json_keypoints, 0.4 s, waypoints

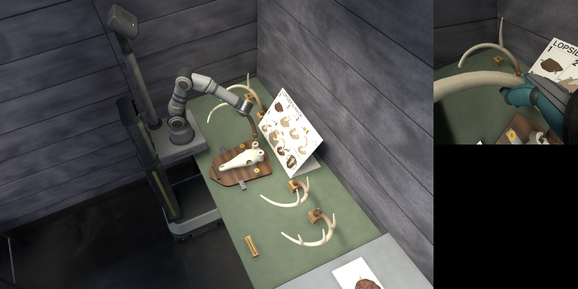R 373 -74 241, -46 39 -80, 86 41 -30, 0, tips 29 61 82, 16 34 56, 5 33 54. Base. Camera -58 -1133 1460, 16 59 -79, 92 -38 -9
{"arm": {"points": [428.2, -120.9, 336.5, 364.7, -77.8, 243.7, 382.0, -69.7, 237.8], "thumb": [28.8, 61.3, 82.1], "index": [16.2, 34.0, 55.8], "middle": [5.4, 33.1, 54.2]}, "base": [0.0, 0.0, 0.000]}

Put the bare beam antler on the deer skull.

{"arm": {"points": [426.5, -123.2, 324.6, 362.8, -80.9, 231.6, 380.1, -72.8, 225.6], "thumb": [27.0, 69.6, 73.7], "index": [16.6, 36.1, 48.4], "middle": [5.4, 36.3, 50.8]}, "base": [0.5, 0.5, 0.000]}
